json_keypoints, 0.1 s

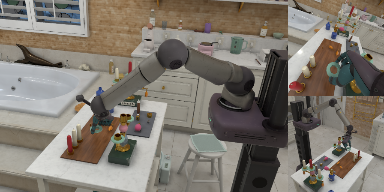R 654 31 946, 34 -5 -94, -17 -99 0, 34, tips 15 12 124, 15 78 125, 6 43 67, -9 40 60, -21 39 54. Base. Camera 311 981 1602, 12 -89 -44, -99 -15 4
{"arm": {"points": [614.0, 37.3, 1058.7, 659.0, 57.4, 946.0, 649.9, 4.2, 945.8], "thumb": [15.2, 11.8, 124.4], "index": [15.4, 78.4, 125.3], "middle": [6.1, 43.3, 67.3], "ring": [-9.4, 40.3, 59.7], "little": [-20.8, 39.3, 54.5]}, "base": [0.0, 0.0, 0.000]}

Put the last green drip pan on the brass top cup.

{"arm": {"points": [592.6, 40.5, 1122.0, 636.0, 53.1, 1009.1, 629.4, 14.5, 1009.1], "thumb": [16.2, 24.9, 123.3], "index": [16.4, 66.0, 123.4], "middle": [6.1, 43.3, 64.3], "ring": [-10.4, 41.3, 56.7], "little": [-20.8, 40.3, 52.5]}}
